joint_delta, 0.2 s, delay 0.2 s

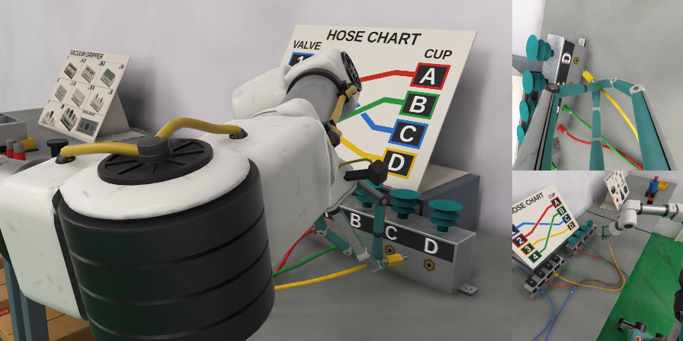R joints 142 85 -122 116 -112 71 51, 599 -437 888, 58 -17 -80, -76 24 -60, 0, tips 0 -2 196, 6 1 200, -6 0 200. Torso joints 203. Base. Camera -21 -803 1230, 69 67 -29, 70 -71 1

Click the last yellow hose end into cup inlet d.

R462563492382654366102576t500532483i449473463m551474465 B500500500
